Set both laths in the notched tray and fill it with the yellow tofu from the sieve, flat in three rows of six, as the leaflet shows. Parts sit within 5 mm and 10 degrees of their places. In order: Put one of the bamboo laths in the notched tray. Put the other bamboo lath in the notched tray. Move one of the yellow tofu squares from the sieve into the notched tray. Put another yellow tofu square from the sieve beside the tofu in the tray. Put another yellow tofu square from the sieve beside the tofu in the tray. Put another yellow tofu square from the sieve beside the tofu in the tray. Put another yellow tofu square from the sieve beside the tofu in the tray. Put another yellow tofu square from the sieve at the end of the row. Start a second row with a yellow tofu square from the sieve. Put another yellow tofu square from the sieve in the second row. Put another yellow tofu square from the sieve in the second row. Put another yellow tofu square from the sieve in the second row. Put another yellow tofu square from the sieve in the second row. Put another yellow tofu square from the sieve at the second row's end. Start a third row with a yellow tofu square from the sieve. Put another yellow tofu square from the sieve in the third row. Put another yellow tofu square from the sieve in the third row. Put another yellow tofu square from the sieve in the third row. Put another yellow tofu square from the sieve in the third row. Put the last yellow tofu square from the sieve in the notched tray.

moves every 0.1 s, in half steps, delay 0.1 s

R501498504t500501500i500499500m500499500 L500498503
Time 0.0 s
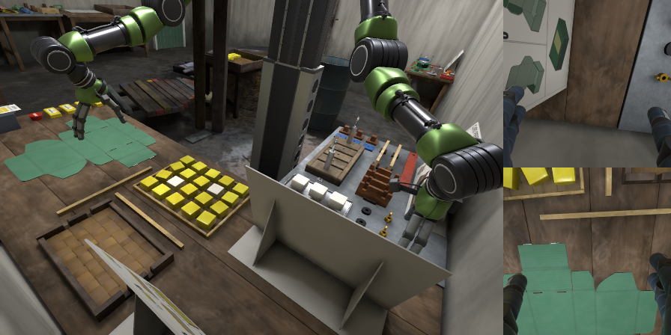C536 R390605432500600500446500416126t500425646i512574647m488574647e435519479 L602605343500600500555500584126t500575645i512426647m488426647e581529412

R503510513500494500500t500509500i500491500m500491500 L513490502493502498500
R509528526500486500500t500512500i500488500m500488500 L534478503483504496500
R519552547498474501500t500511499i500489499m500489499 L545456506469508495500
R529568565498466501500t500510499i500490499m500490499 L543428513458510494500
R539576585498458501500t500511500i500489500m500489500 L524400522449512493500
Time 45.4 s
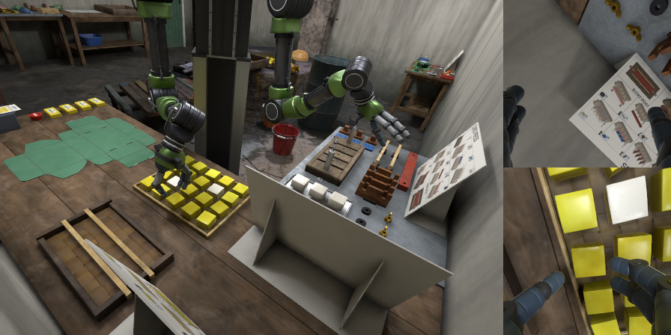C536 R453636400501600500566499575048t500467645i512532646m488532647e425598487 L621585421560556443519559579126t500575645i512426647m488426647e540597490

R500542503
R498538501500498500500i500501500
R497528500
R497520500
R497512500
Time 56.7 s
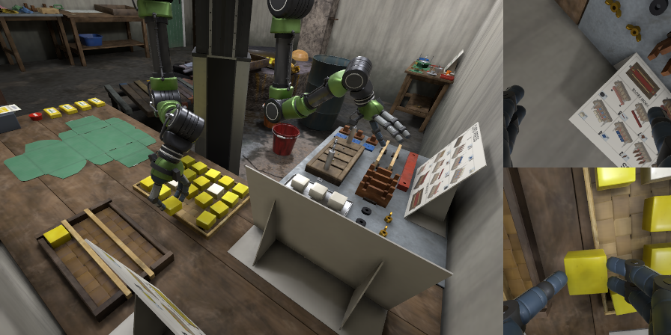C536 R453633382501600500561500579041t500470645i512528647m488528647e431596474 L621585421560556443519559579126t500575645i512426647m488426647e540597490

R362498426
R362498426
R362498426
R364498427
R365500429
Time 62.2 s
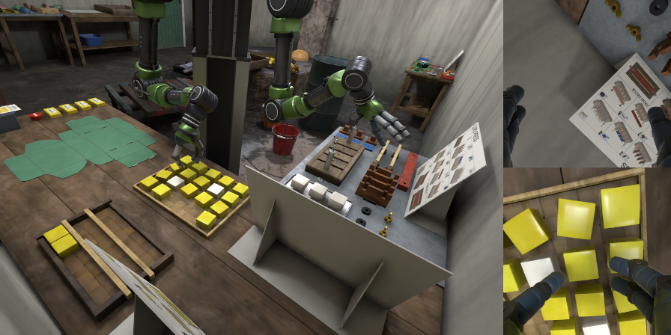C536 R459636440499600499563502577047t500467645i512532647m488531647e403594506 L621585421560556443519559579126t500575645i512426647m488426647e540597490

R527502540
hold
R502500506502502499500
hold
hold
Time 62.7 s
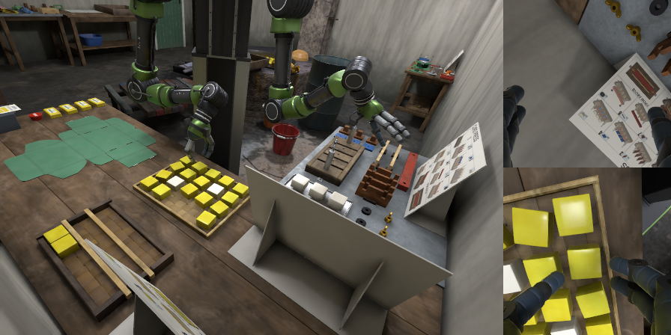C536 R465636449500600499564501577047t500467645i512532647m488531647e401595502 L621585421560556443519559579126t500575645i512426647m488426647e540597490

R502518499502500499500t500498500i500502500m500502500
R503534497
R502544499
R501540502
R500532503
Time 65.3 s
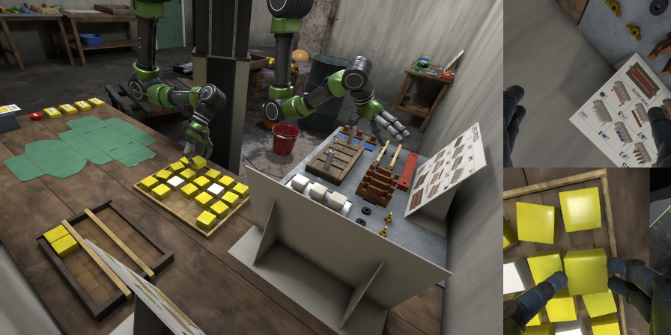C536 R464636445500600501564499577041t500471645i512529646m488529647e402595503 L621585421560556443519559579126t500575645i512426647m488426647e540597490

R426484374500498500500
R421496368498498501500
R419500366
R421500365497498503500
R421500365
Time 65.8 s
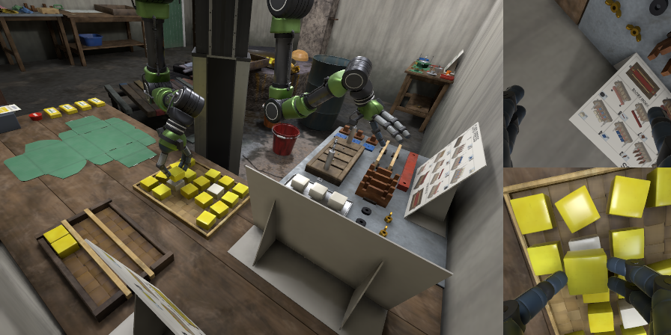C536 R448633418501600502563498578041t500470645i512528646m488528647e415597503 L621585421560556443519559579126t500575645i512426647m488426647e540597490

R421500365498498501500
R421500365497496500500
R420500363
R420500363
R421498365497498503500
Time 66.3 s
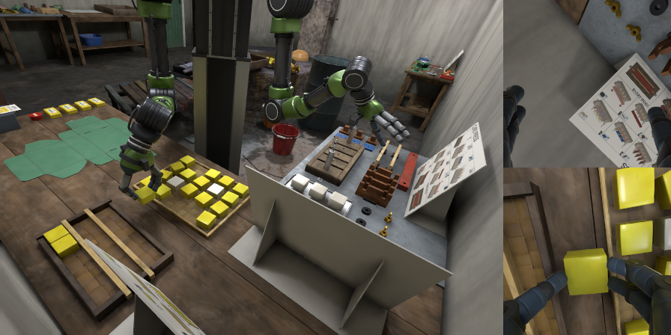C536 R432633389501600502561498579041t500470645i512528646m488528647e424598486 L621585421560556443519559579126t500575645i512426647m488426647e540597490

R421498365
R422500366498498501500
R422500366
R425502369497498500500
R432504384
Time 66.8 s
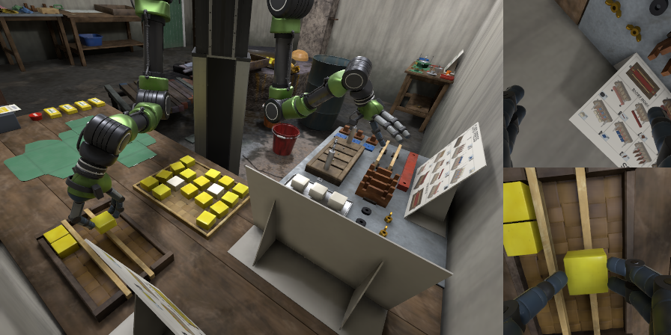C536 R415634360500600502560498580041t500470645i512528646m488528647e424593461 L621585421560556443519559579126t500575645i512426647m488426647e540597490

R445506405497498500500
R462504435
R481502466
R492500488
hold
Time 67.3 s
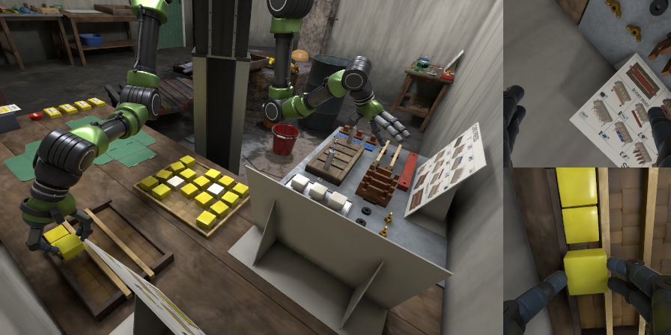C536 R406635343500600501560499580041t500470645i512528646m488528647e420585444 L621585421560556443519559579126t500575645i512426647m488426647e540597490

hold
hold
R500510503498500501500
R501522504
R500534506
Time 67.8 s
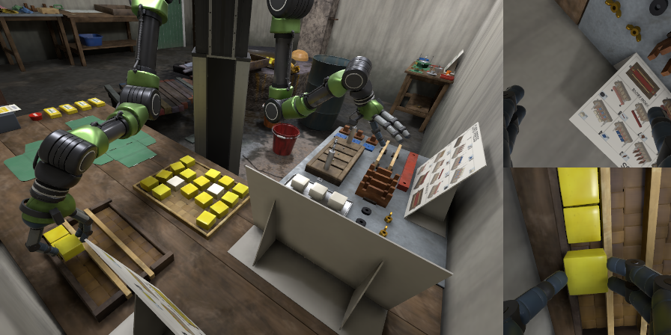C536 R406636343500600500560500580041t500470645i512528646m488528647e420585444 L621585421560556443519559579126t500575645i512426647m488426647e540597490

R498536504
R497536503
R496534501
R497526503
R497518503
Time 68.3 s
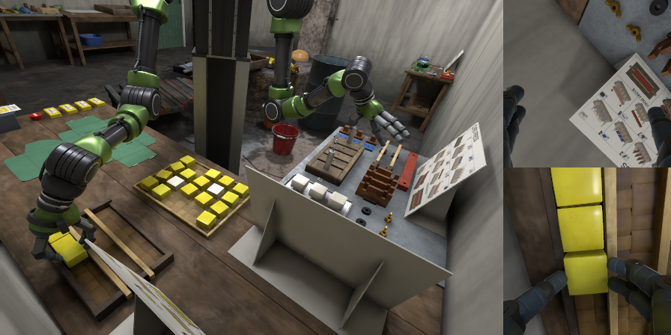C536 R405644344500600500560500580041t500470645i512528646m488528647e420586444 L621585421560556443519559579126t500575645i512426647m488426647e540597490

hold
R500504503
hold
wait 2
Rt500503500i500497500m500497500
Rt500501500i500499500m500499500
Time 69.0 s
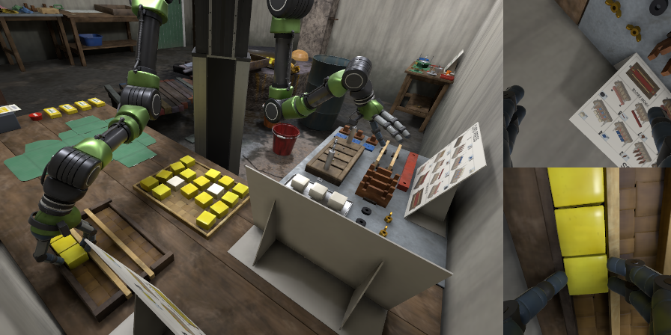C536 R405645344500600500560500580041t500470645i512528646m488528646e420586444 L621585421560556443519559579126t500575645i512426647m488426647e540597490

Rt500499500i500502500m500502500
Rt500498500i500502500m500503500
Ri500502500m500502500
hold
R500486503
R501462504m500501500
R517446523500498500500
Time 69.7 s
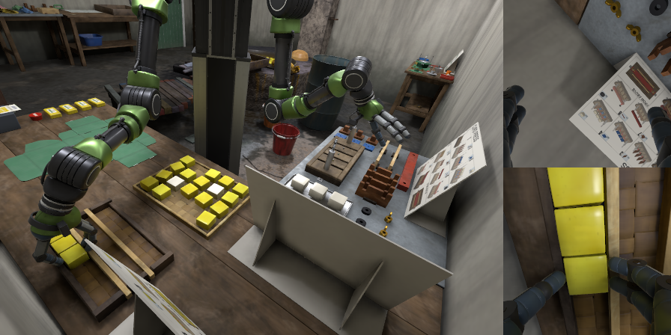C536 R405645344500600500560500580046t500468645i512531647m488531647e420586444 L621585421560556443519559579126t500575645i512426647m488426647e540597490

R544446557500496500500i500501500
R570462590
R584478610500496500500
R593490618502494499500t500499500
R594498619502494499500
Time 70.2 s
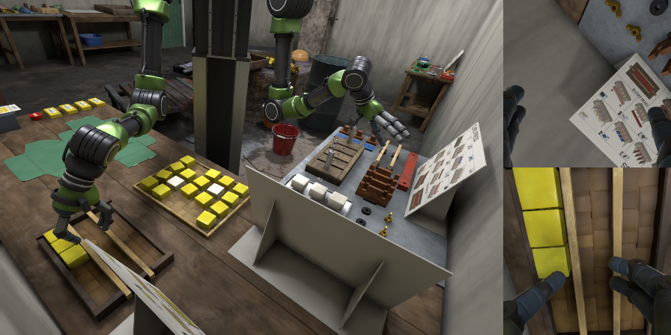C536 R415636356500600499558501581046t500468645i512532647m488531647e424591456 L621585421560556443519559579126t500575645i512426647m488426647e540597490

R596500621503494500500
R593500621502494499500
R593500621502494499500
R594500622502494499500
R594500622
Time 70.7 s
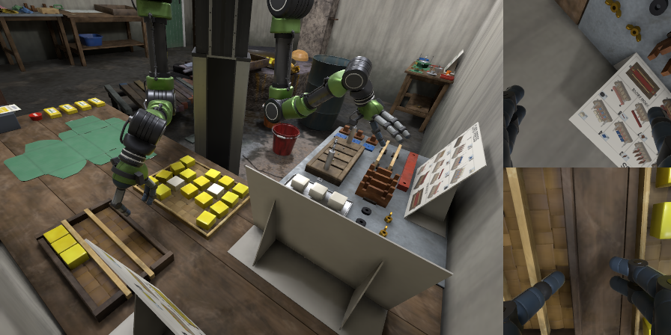C536 R435636381500600499554501584047t500467645i512532647m488531647e426597479 L621585421560556443519559579126t500575645i512426647m488426647e540597490

R594500622502494499500
R593500621502494499500
R593500621502494499500
R594500619502494499500
R596500621502494499500
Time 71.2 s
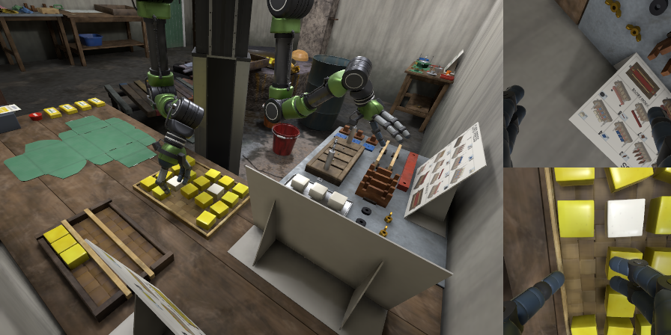C536 R455636407500600499551501586047t500467645i512532647m488531647e421598494 L621585421560556443519559579126t500575645i512426647m488426647e540597490

R594500619502494499500
R590500618
R580502605502496499500
R566502586
R546502560
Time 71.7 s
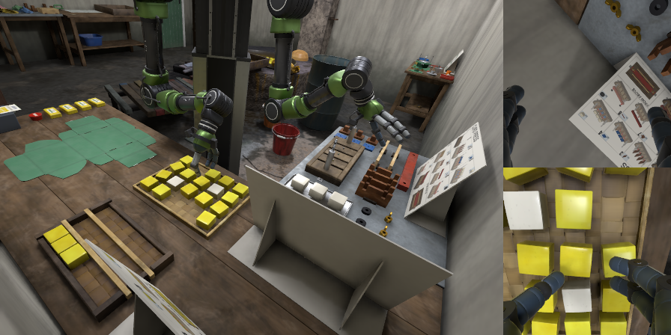C536 R475635431500600499547501588047t500467645i512532647m488531647e415597496 L621585421560556443519559579126t500575645i512426647m488426647e540597490

R526500533502498499500
hold
hold
hold
R498500501502500499500
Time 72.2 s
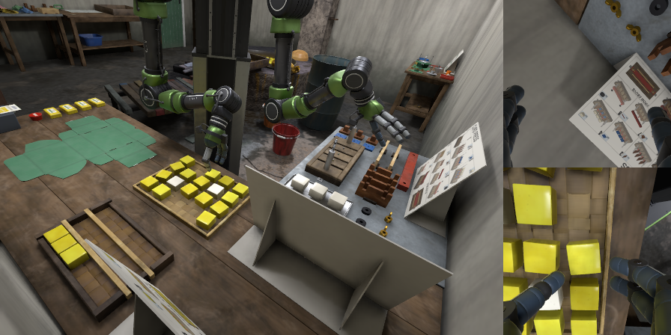C536 R481636439500600500546501589047t500467645i512532647m488531647e415597495 L621585421560556443519559579126t500575645i512426647m488426647e540597490

hold
hold
R501518502t500498500i500502500m500502500
R503534500
R502546499
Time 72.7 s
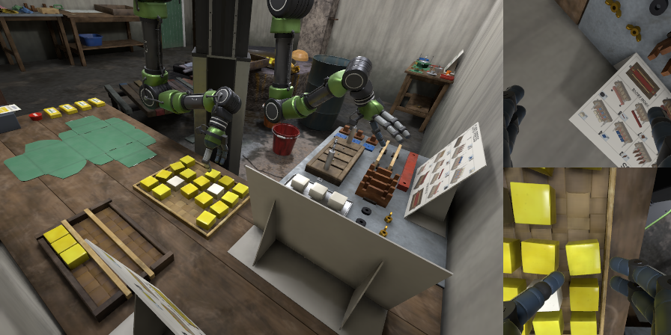C536 R481637438500600500546500589049t500466645i512532647m488532647e415597495 L621585421560556443519559579126t500575645i512426647m488426647e540597490

R500542500
R500532503
R498522504
R498514504
R500506503
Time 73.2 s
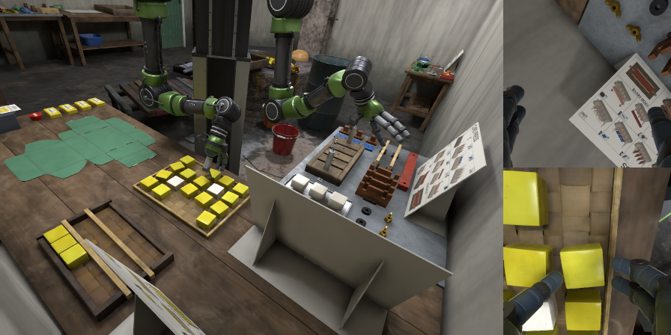C536 R482645438500600500546500589051t500465645i512533647m488533647e415597495 L621585421560556443519559579126t500575645i512426647m488426647e540597490

hold
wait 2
Rt500504500i500496500m500496500
Rt500505500i500495500m500495500
Rt500505500i500495500m500495500
Rt500505500i500495500m500495500
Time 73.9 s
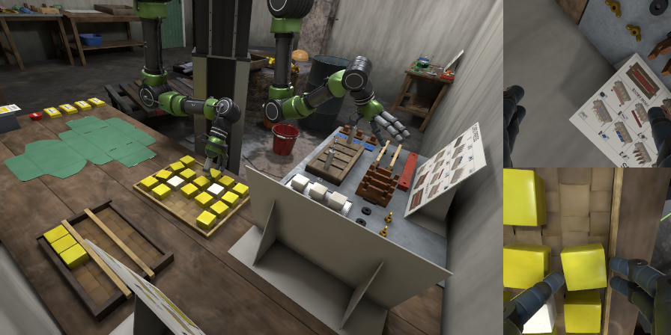C536 R482645438500600500546500589046t500468645i512531647m488530647e414597495 L621585421560556443519559579126t500575645i512426647m488426647e540597490

Rt500499500i500495500m500499500
Rt500502500i500499500m500498500
Rt500506499i500497499m500496499
Rt500508498i500496499m500495499
R498494501
R498472501t500507499i500494499m500494499
R495448497t500507499
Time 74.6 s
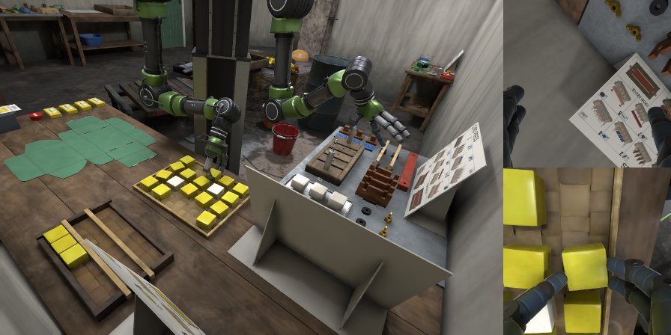C536 R482645438500600500546500589041t500470645i512528647m488529647e414597495 L621585421560556443519559579126t500575645i512426647m488426647e540597490

R478434471500502500500
R458434439
R436454404500504500500
R424476384498506501500
R418492373498506501500
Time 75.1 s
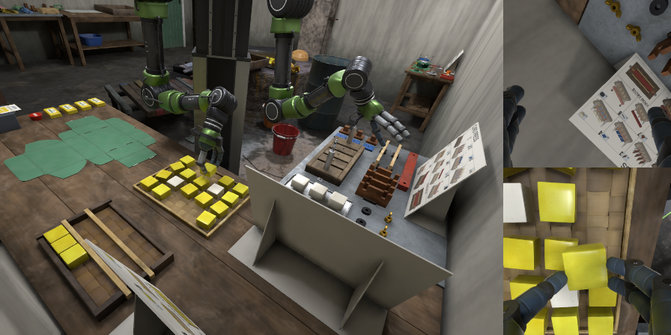C536 R476634430501600501547499588041t500470645i512528647m488529647e417598495 L621585421560556443519559579126t500575645i512426647m488426647e540597490

R415498370498506501500
R415498370498506501500
R414498369498506501500
R414498369498506501500
R414500369498506501500
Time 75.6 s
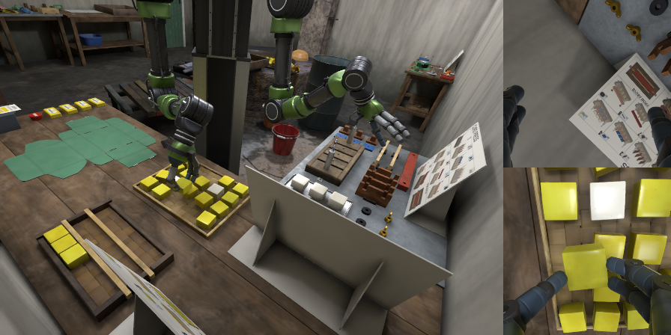C536 R459633402500600501551499586041t500470645i512528647m488529647e424598488 L621585421560556443519559579126t500575645i512426647m488426647e540597490

R414500369
R414500369496506501500
R414498369
R415498370497506500500
R415498370498506501500
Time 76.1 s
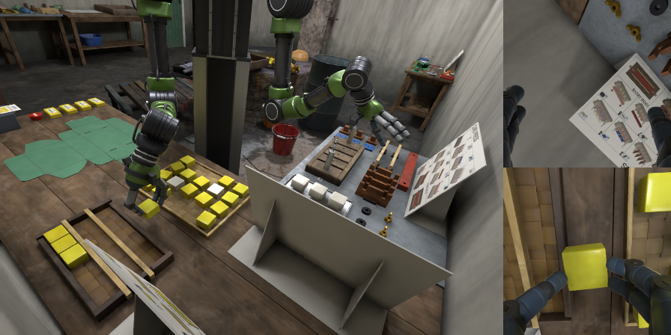C536 R441633374500600501555499584041t500470645i512528647m488529647e428595470 L621585421560556443519559579126t500575645i512426647m488426647e540597490

R415500370498506501500
R416502372498506501500
R421502378497506500500
R433504397
R448504421497504500500
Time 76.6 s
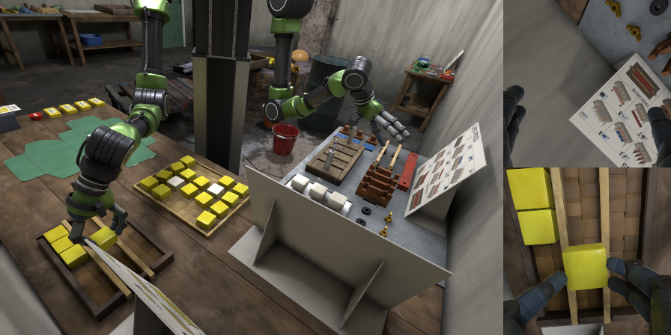C536 R423633346500600501558499581041t500470645i512528647m488529647e426586446 L621585421560556443519559579126t500575645i512426647m488426647e540597490

R468504454
hold
hold
R500498500
hold
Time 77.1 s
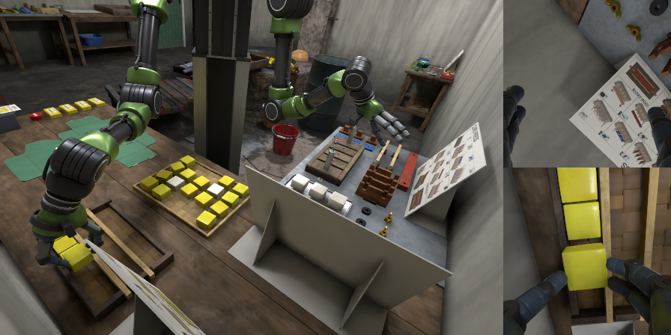C536 R416634336500600501560499580041t500470645i512528647m488529647e424581436 L621585421560556443519559579126t500575645i512426647m488426647e540597490

hold
R501510502
R503522503
R501534504
R498540504
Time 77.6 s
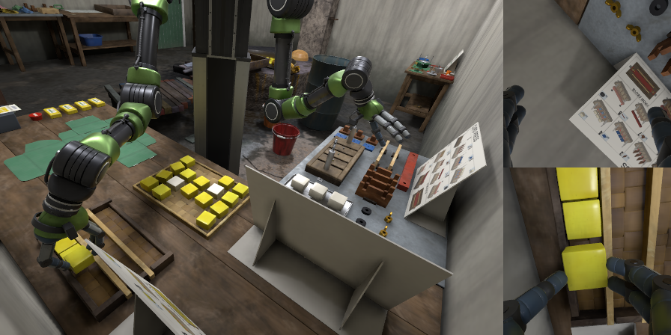C536 R416637336500600500560500580041t500470645i512528647m488529647e424581436 L621585421560556443519559579126t500575645i512426647m488426647e540597490

R497538503
R495534504
R497526503
R497518503
R498510501
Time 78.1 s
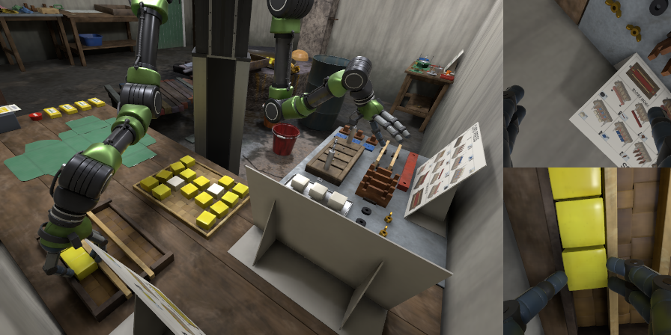C536 R416644336500600500559500580041t500470645i512528647m488529647e424581436 L621585421560556443519559579126t500575645i512426647m488426647e540597490

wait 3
Rt500503499i500497499m500497499
Rt500501500i500499500m500499500
Rt500499500i500502500m500502500
Rt500497500i500503500m500503500
hold
R500500503
R501486504i500501500
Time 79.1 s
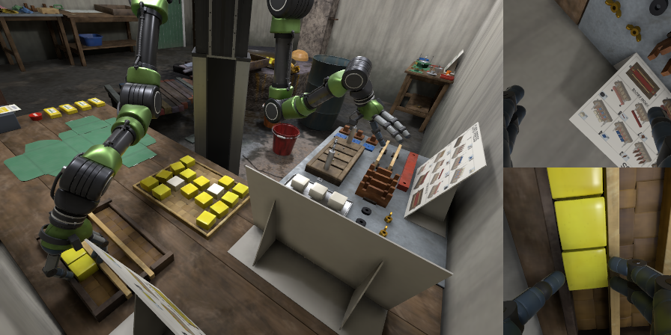C536 R416645336500600500560500580047t500467646i512531647m488531647e424580436 L621585421560556443519559579126t500575645i512426647m488426647e540597490

R502462506
R518446524
R544448557
R571462589500498500500
R588478609
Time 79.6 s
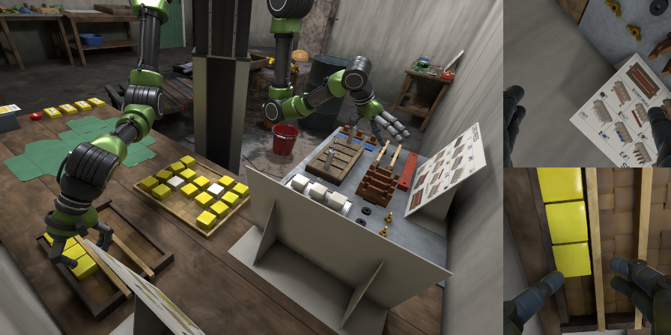C536 R420638341500600500560500580048t500467646i512531647m488532647e425583440 L621585421560556443519559579126t500575645i512426647m488426647e540597490

R596490618
R597498619503498500500
R597500619503498500500
R597502619
R597502622502498499500
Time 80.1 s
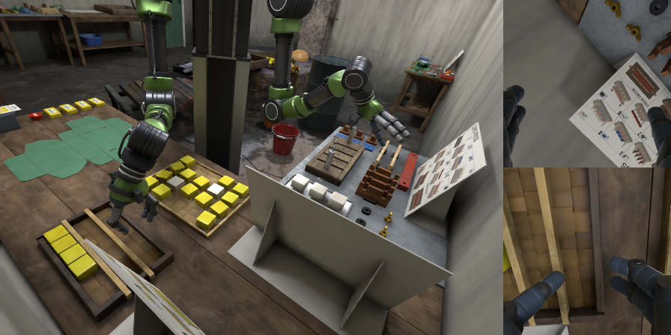C536 R438636363500600500558501581048t500467645i512531647m488532647e430593461 L621585421560556443519559579126t500575645i512426647m488426647e540597490

R597500622502496499500
R596500621
R597500619
R597502619502498499500
R597502619
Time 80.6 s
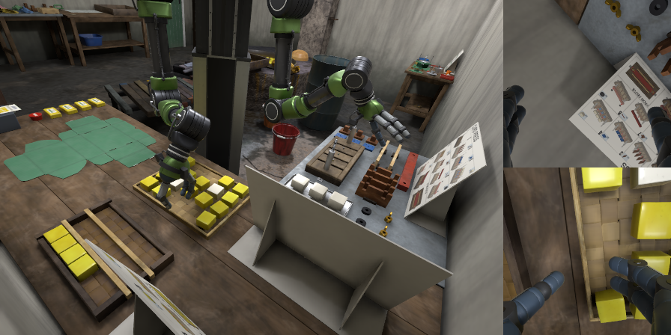C536 R461636391500600500557501582048t500467645i512531647m488532647e430597478 L621585421560556443519559579126t500575645i512426647m488426647e540597490

R599500621502496499500
R599500621
R596500621
R593502615502498499500
R583502603
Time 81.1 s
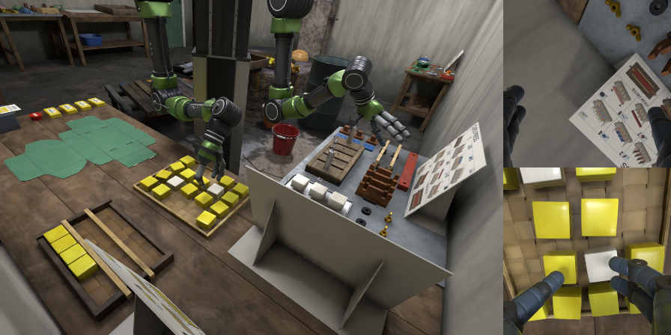C536 R482636416500600499555501583048t500467645i512531647m488532647e428598486 L621585421560556443519559579126t500575645i512426647m488426647e540597490

R569502586
R546500560
R526500533
hold
hold
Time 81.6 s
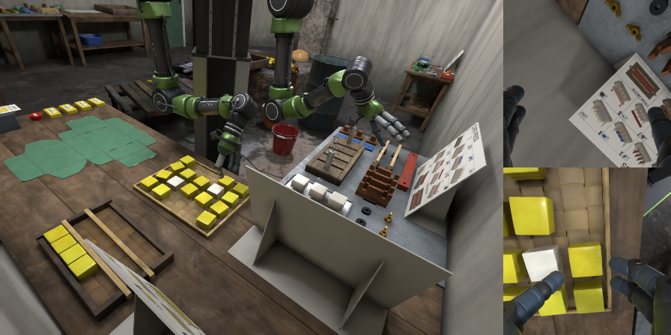C536 R494636430500600499555501584048t500467645i512531647m488532647e430597487 L621585421560556443519559579126t500575645i512426647m488426647e540597490

hold
hold
R497518503500498500500t500499500i500502500m500502500
R497534503
R496544501
R498542501
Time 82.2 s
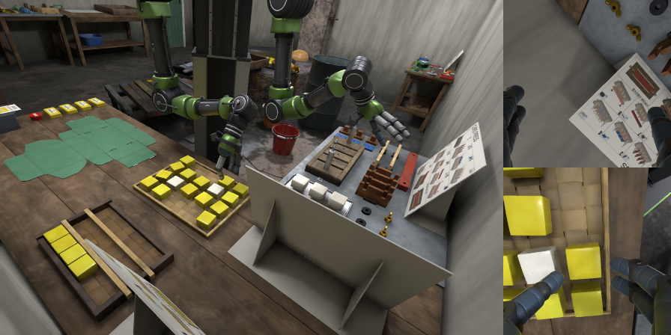C536 R494639430500600500554500584049t500466645i512532647m488533647e430598487 L621585421560556443519559579126t500575645i512426647m488426647e540597490

R497532503
R500524506
hold
hold
hold
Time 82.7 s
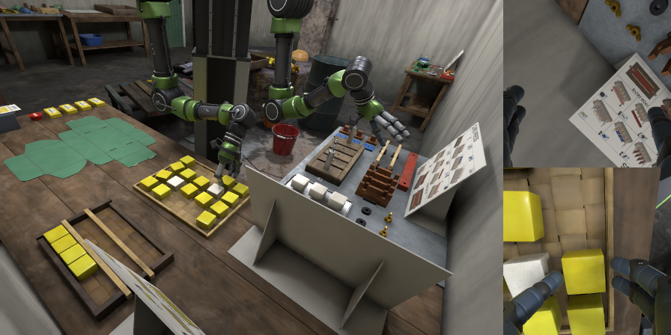C536 R494645430500600500554500584050t500466645i512533647m488533647e429598487 L621585421560556443519559579126t500575645i512426647m488426647e540597490

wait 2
Rt500505500i500495500m500495500
hold
Rt500505500i500495500m500495500
Rt500505500i500494500m500494500
Rt500502500i500498500m500499500
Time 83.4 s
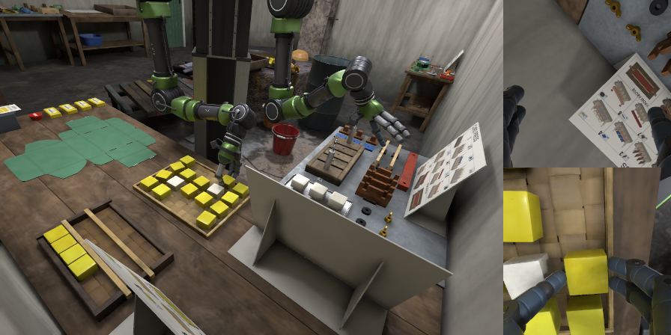C536 R494645430500600500554500584042t500470646i512529647m488529647e429598487 L621585421560556443519559579126t500575645i512426647m488426647e540597490

Rt500505499i500496499m500497499
Rt500507498i500495498m500495498
hold
R498484501t500508498i500494499m500494499
R498460501
R487438485
R467430455
R442444420
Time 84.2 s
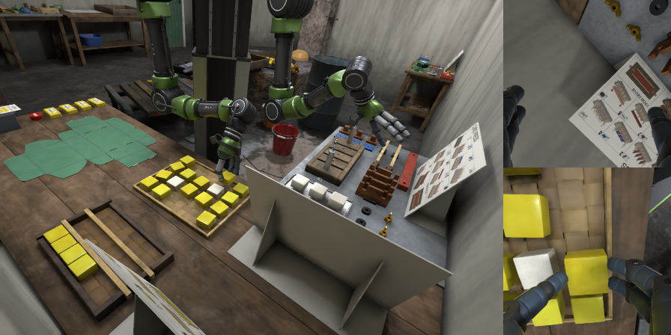C536 R493639429500600500554500584041t500471645i512529647m488529647e429598487 L621585421560556443519559579126t500575645i512426647m488426647e540597490

R424466394500502500500
R414484379
R410494374500504500500
R409498372
R409500372
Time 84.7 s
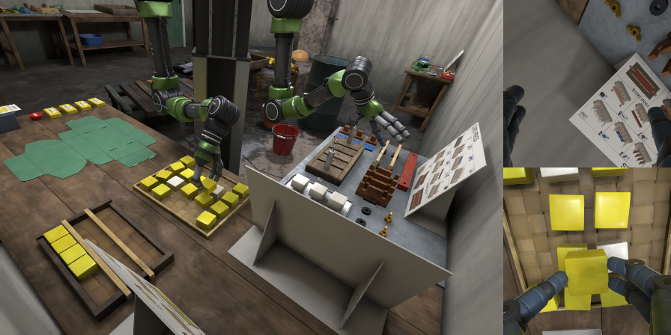C536 R477633406501600501555499583041t500471645i512529647m488529647e430597483 L621585421560556443519559579126t500575645i512426647m488426647e540597490

R409500372498502501500
R408500371
R408500371497504503500
R408500371
R409500372
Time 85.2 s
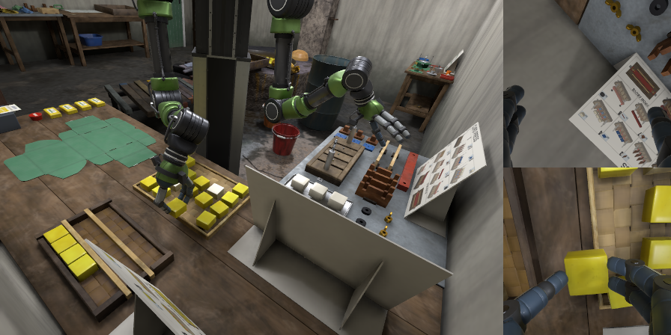C536 R458633378500600502557499582041t500471645i512529647m488529647e433595471 L621585421560556443519559579126t500575645i512426647m488426647e540597490

R409500372497502500500
R411498371
R411498371497502500500
R412500373497502500500
R413502377497504500500
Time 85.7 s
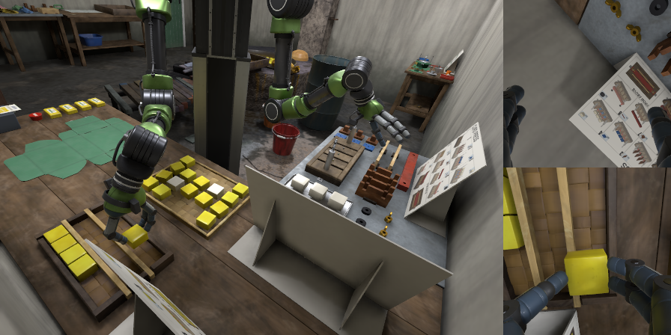C536 R439634350500600501558499581041t500471645i512529647m488529647e432589451 L621585421560556443519559579126t500575645i512426647m488426647e540597490

R422504390
R435504408
R457504437
R477502467
hold
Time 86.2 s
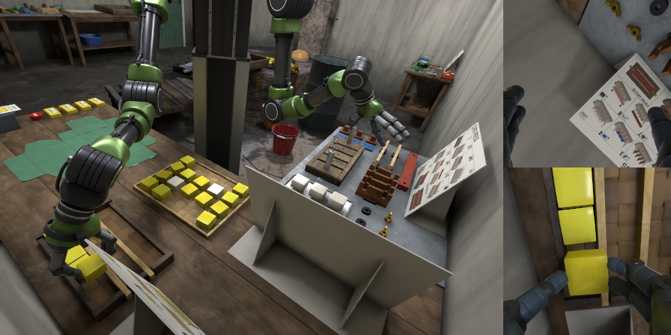C536 R425635330500600501559499581041t500471645i512529647m488529647e428577431 L621585421560556443519559579126t500575645i512426647m488426647e540597490

hold
hold
hold
R500510503
R501522504
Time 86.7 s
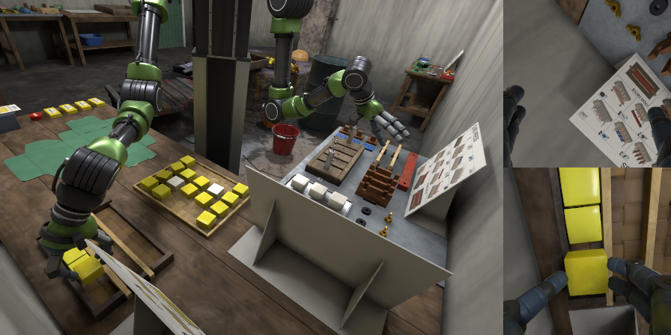C536 R424635329500600500559500581041t500471645i512529647m488529647e428575430 L621585421560556443519559579126t500575645i512426647m488426647e540597490

R500532506500502500500
R498536504
R495536504
R495532504
R495524504
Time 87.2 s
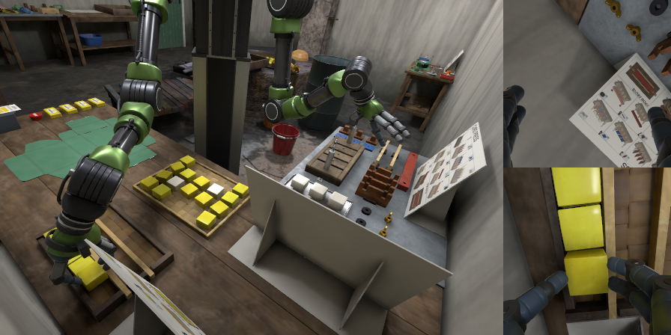C536 R424642330500600500560500580041t500471645i512529647m488529647e428575430 L621585421560556443519559579126t500575645i512426647m488426647e540597490

R497518503
R498510501
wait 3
Rt500503499i500496499m500497499
Rt500501500i500500501m500499500
Rt500499500i500502500m500502500
Rt500498500i500503500m500503500
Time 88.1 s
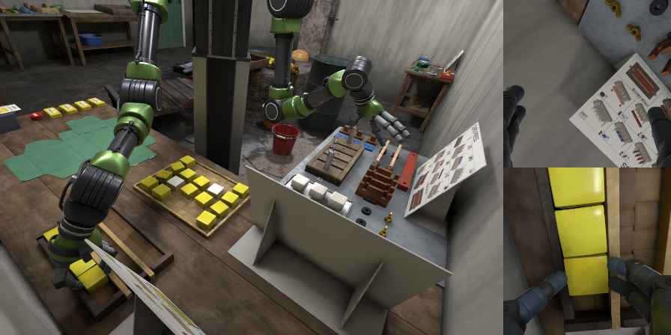C536 R424645330500600500560500580042t500470645i512529647m488529647e428575429 L621585421560556443519559579126t500575645i512426647m488426647e540597490

Rt500498500
Ri500502500
R501486504
R501460507
R508446530
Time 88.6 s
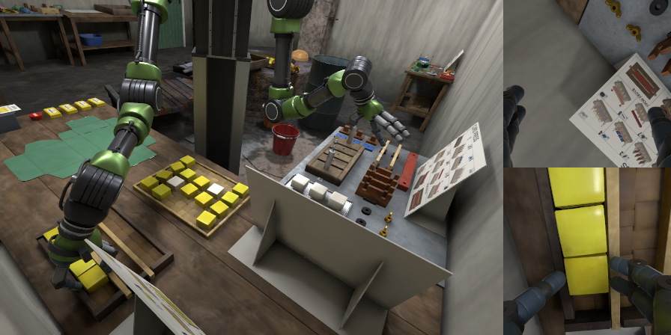C536 R424645330500600500560500580046t500468645i512531647m488532647e428575429 L621585421560556443519559579126t500575645i512426647m488426647e540597490

R521446571
R534464613t500499500
R542478638
R543492648
R544498649
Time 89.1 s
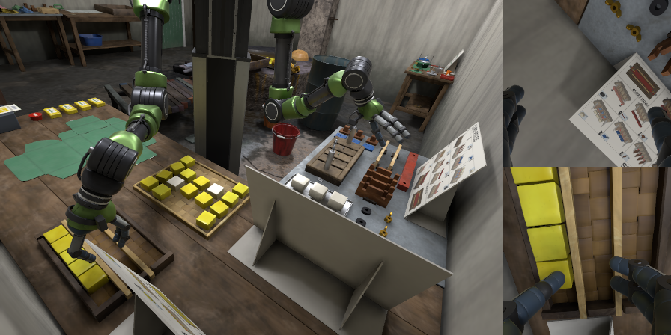C536 R429636345500600499560500580047t500467645i512532647m488532647e429586445 L621585421560556443519559579126t500575645i512426647m488426647e540597490

R545500651503498500500
R545500651
R544500652
R544500652
R545500651
